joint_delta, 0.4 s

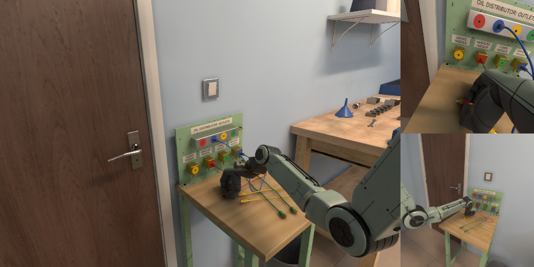R joints -28 13 85 21 -62 2, 549 374 -2, -19 32 -93, 87 50 -1, 2, tips 22 40 129, 24 69 131, 8 53 89, -13 48 80. Torso joints 665. Base. Camera -248 296 546, 92 20 -33, 20 -98 -4

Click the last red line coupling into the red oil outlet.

R500500499500501500498t500505497i501495497m500500495r500500495 B500500500
